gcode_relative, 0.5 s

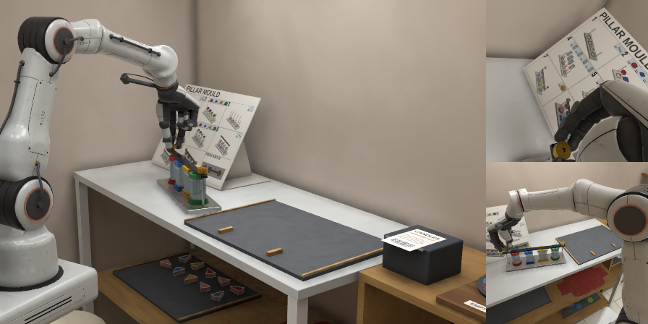R 703 62 927, -1 0 -100, 97 24 -1, 19, tips 21 46 176, 34 87 178, 9 87 177, -14 58 82, -31 58 74. Base. Camera -880 -1125 1350, 84 49 -24, 51 -86 0

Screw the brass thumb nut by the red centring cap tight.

G91 G1 X0.4 Y1.6 Z-0.2 A0.3 B0.0 C-27.5 S4.3
M100 (ring) 0.3 1.6 -0.6
M100 (little) -0.6 1.0 -0.3
